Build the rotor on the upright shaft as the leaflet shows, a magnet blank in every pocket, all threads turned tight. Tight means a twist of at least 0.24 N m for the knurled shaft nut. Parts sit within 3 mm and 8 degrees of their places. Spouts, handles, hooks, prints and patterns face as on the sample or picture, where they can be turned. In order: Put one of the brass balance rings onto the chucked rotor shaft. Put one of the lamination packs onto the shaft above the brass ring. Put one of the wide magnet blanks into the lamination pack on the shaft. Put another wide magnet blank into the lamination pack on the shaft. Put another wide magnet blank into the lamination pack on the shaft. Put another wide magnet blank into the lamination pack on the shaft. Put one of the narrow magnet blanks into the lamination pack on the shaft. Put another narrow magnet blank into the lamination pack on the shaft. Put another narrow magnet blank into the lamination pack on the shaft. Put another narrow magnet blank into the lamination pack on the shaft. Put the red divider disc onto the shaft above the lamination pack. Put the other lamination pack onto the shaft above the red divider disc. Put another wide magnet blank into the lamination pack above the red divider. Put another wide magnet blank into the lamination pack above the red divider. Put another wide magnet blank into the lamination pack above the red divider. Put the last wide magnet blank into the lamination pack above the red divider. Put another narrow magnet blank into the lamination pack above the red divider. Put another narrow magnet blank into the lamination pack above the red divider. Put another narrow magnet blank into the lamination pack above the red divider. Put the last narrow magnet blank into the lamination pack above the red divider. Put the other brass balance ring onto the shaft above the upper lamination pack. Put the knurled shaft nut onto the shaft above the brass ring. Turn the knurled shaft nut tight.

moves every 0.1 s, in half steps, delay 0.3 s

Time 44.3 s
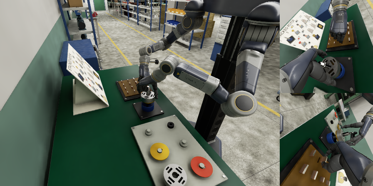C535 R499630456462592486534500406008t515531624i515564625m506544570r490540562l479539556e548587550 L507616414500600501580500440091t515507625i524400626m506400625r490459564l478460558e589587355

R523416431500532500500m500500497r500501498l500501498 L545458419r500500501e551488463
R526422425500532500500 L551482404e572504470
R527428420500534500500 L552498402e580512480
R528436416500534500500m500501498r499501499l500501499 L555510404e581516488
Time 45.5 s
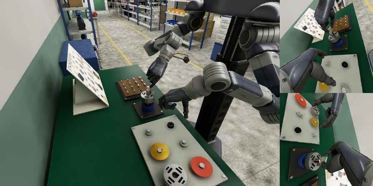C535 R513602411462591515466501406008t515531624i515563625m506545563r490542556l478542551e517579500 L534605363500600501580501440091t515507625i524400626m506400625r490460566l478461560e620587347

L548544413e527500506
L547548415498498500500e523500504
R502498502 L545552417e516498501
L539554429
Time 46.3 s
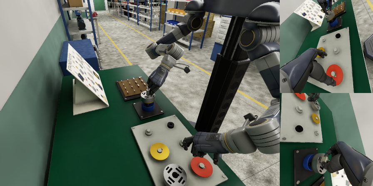C535 R513611410463591517459500409008t515531624i515563625m506545563r490542556l478542551e520584498 L554625327500600501581501441091t515507625i524400626m506400625r490460566l478461560e634588350

L500526502
L501512504
hold
hold
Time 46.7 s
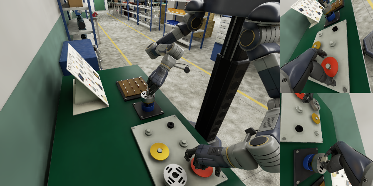C535 R513611411463591517459500409008t515531624i515563625m506545563r490542556l478542551e520584499 L555636323500600501581500441091t515507625i524400626m506400625r490460566l478461560e634591352

hold
L500498502
hold
hold
R501498504
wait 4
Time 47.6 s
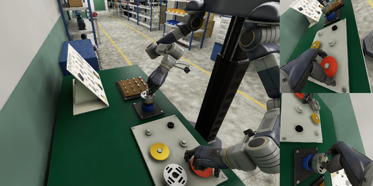C535 R513611411463591517459500409008t515531624i515563625m506545563r490542556l478542551e520584499 L555637323500600500581500441091t515507625i524400626m506400625r490460566l478461560e633591353

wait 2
R501502504498500502500
R499504504496500503500
R501504504
R500504502
R500506502
R500506502
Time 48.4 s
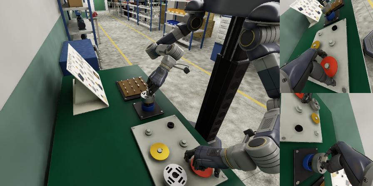C535 R513611411462591515459499409008t515531624i515563625m506545563r490542556l478542551e521584500 L555637323500600500581500441091t515507625i524400626m506400625r490460566l478461560e633591353

hold
R500504502
hold
hold
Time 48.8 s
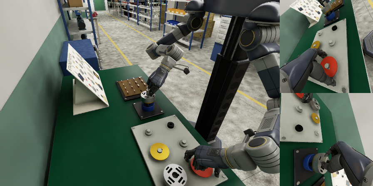C535 R513612411462591515459498409008t515531624i515563625m506545563r490542556l478542551e521585500 L555637323500600500581500441091t515507625i524400626m506400625r490460566l478461560e633591353

R500496502
R500490502t503515496r500501499
hold
R503494504
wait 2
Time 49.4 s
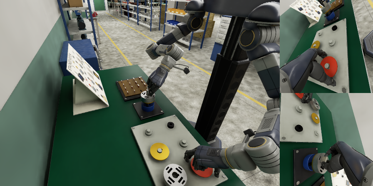C535 R513611411462591515459499409008t515531624i515563625m506545563r490542556l478542551e521585500 L555637323500600500581500441091t515507625i524400626m506400625r490460566l478461560e633591353

Rt500514496
hold
R500500502
hold
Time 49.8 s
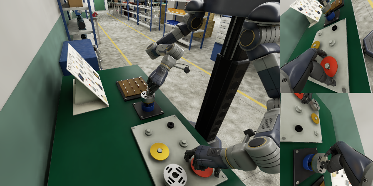C535 R513611411462591515459499409008t516531624i515564625m506545563r490543556l478542551e521585500 L555637323500600500581500441091t515507625i524400626m506400625r490460566l478461560e633591353

hold
hold
hold
R501500504500498502500
R501502504t501513496i502488496
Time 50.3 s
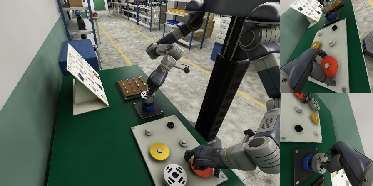C535 R513611411462591515459499409008t516531624i515563625m506545563r490543556l478542551e521585500 L555637323500600500581500441091t515507625i524400626m506400625r490460566l478461560e633591353

R501504504
R500506502
R500506502t501514496i502487496
hold
hold
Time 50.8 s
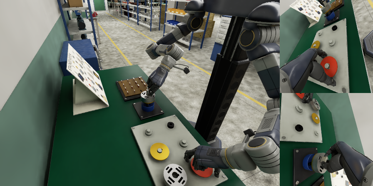C535 R513612411461591515460498408008t516531624i515564625m506545563r490543556l478542551e521585500 L555637323500600500581500441091t515507625i524400626m506400625r490460566l478461560e633591353

hold
R500496502
R500490502
R500490502
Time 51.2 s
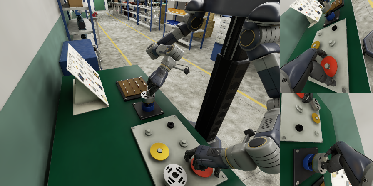C535 R513612411461591515460498408008t516531624i515563625m506545563r490543556l478542551e521585500 L555637323500600500581500441091t515507625i524400626m506400625r490460566l478461560e633591353

hold
hold
hold
hold
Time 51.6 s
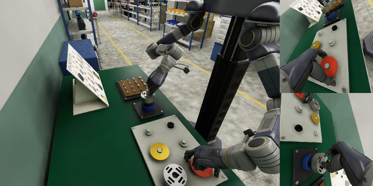C535 R513611411461591515460499408008t516531624i515563625m506545563r490543556l478542551e521585500 L555637323500600500581500441091t515507625i524400626m506400625r490460566l478461560e633591353

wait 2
R501500504
R503502504
R503504504
R503504504
R501504504
R500504502
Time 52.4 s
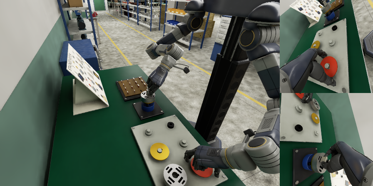C535 R513611411461591515460498408008t516531624i515563625m506545563r490543556l478542551e521585500 L555637323500600500581500441091t515507625i524400626m506400625r490460566l478461560e633591353

R500504502
hold
hold
hold
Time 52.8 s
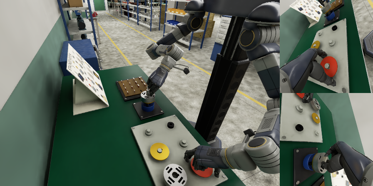C535 R513612411461591515460498408008t516531624i515563625m506545563r490543556l478542551e521585500 L555637323500600500581500441091t515507625i524400626m506400625r490460566l478461560e633591353

R500502502e496496503
R500506502t500511497i502490497
Rt500504499i501497499
R503502504t500499500i500501500
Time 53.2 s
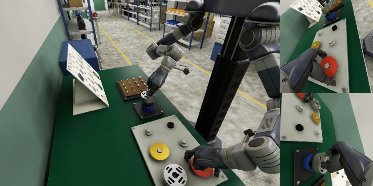C535 R513613411461591515460498408008t516531624i515563625m506545563r490543556l478542551e521585500 L555637323500600500581500441091t515507625i524400626m506400625r490460566l478461560e633591353

Rt500498500i499502500
Rt500497500i500503500
Rt500496500i500504500
Rt500493500i500504500m500499505r500498504l500499501
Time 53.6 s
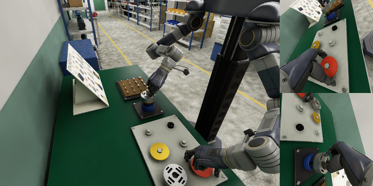C535 R513614411461591515460498408010t516530624i516565625m506545563r490543556l478542551e521585501 L555637323500600500581500441091t515507625i524400626m506400625r490460566l478461560e633591353

Rt500495500m500498507r500499504l500498505
Rm500499508r500498507l500499504
Rm500500506r500499505
Rm500500502r500500504l500500502
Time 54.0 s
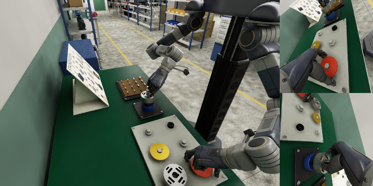C535 R513614411461591515460498408017t515525624i515569625m506544564r490542557l478541552e521585501 L555637323500600500581500441091t515507625i524400626m506400625r490460566l478461560e633591353

Rm500500502r500500502
R500494502500498498500m500501502r500500502
R501468504499494496500l501500502
R500438510499488494500r500500501
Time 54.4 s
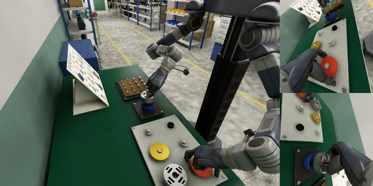C535 R513614411461591515460498408019t515523624i515571625m507543572r490540563l478540556e521585501 L555637323500600500581500441091t515507625i524400626m506400625r490460566l478461560e633591353

R497424533500480488500
R496426560501472484500l500499501e484472562
R493454588501468482500e502488597
R491488605501468482500e530510617
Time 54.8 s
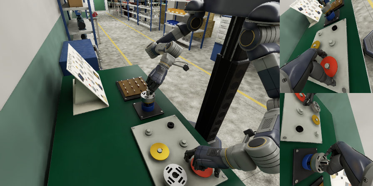C535 R513607412463592513465499406020t515522624i515571625m507544574r490540566l479540558e519583501 L555637323500600500581500441091t515507625i524400626m506400625r490460566l478461560e633591353

R492520609501468480500e556528616
R491540605501468480500e570532606
R492556597501468480500e575530587
R493564588499468482500
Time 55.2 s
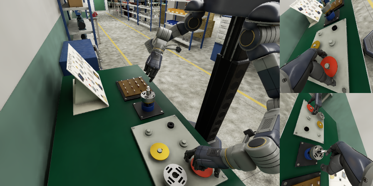C535 R511598428473596507486503401020t515522624i515571625m507544574r490540566l478539559e520581520 L555637323500600500581500441091t515507625i524400626m506400625r490460566l478461560e633591353

R495574578499468482500
R495582566501468482500
R496580547501470484500
R497570531502476488500
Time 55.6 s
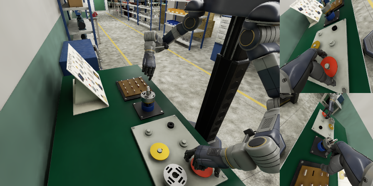C535 R510609449486599501511503401020t515522624i515571625m507544574r490540566l478539559e537588540 L555637323500600500581500441091t515507625i524400626m506400625r490460566l478461560e633591353

R499552516503484491500
R499534506501490496500
R500518502
hold
